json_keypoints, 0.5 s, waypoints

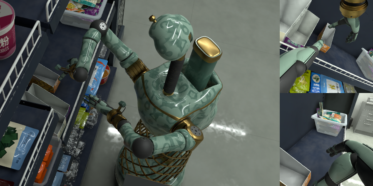R 318 -360 153, 37 -45 -82, -77 -64 0, 81, tips 13 -10 103, 18 89 104, 3 90 105. L 222 -194 110, -59 -79 -19, -81 55 22, 23, tips 46 -87 62, 22 -117 86, 3 -129 85. Camera 691 523 1358, -40 -42 -81, -83 55 12
{"right": {"points": [273.4, -306.2, 250.8, 356.3, -327.4, 152.7, 279.0, -391.8, 153.0], "thumb": [12.6, -10.4, 103.3], "index": [17.8, 89.0, 104.3], "middle": [3.4, 89.7, 105.3]}, "left": {"points": [292.4, -100.0, 132.3, 204.5, -182.5, 114.3, 239.3, -206.2, 104.8], "thumb": [46.2, -87.4, 62.3], "index": [22.0, -117.2, 85.5], "middle": [3.2, -129.1, 85.5]}}

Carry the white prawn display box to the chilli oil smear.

{"right": {"points": [301.7, -341.0, 231.3, 384.7, -360.5, 133.1, 308.1, -425.6, 132.7]}, "left": {"points": [316.2, -138.6, 113.6, 229.0, -222.5, 98.2, 264.4, -246.6, 90.5], "thumb": [46.6, -87.2, 62.2], "index": [22.0, -120.2, 81.6], "middle": [3.2, -129.2, 85.3]}}
